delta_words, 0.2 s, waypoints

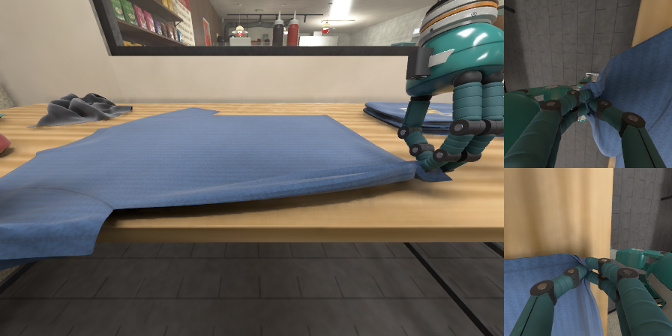R 241 102 197, 0 92 -39, 1 -39 -92, 0, tips 0 -9 145, 12 4 146, -12 4 146. L -263 101 81, 1 93 -38, -1 38 93, 0, tips 0 9 145, 12 -2 147, -12 -3 146. Base. Head 0 30. Camera 946, 0 50 86, 100 0 0

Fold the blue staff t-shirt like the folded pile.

R up 2 near 5 tipaway 1t500532479i500477486m500475485 L up 2 near 5 tipaway 0 open 1t500468478i500526484m500525485 B467500500 E500500
